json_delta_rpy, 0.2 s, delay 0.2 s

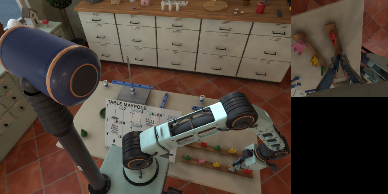R 242 -404 47, 0 40 -91, -100 -1 0, 7. Base. Camera -292 -184 1065, 64 26 -72, 29 -95 -8

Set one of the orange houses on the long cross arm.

{"arm": {"position": {"x": 20.2, "y": 22.0, "z": 21.9}, "grip": 0.00}}
